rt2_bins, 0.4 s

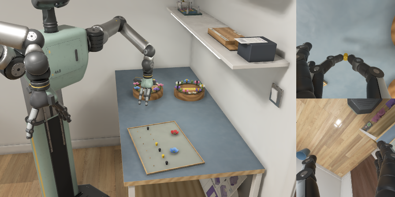R 420 -324 393, 0 0 -100, 0 100 0, 126, tips 0 -75 145, 23 74 147, 0 74 147, -23 74 147. L 209 537 93, 0 -2 -100, -27 96 -2, 7, tips 0 13 144, 23 -78 145, 0 -12 146, -23 -78 145. Base. Camera 1249 -820 944, -54 71 -45, 80 60 -1

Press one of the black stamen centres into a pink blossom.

0 128 128 128 128 128 128 0 128 128 128 128 128 128 128 128 128 128 128 128 77 183 136 127 128 152 255 128 128 128 128 128 128 128 128 128 128 128 128 128 128 128
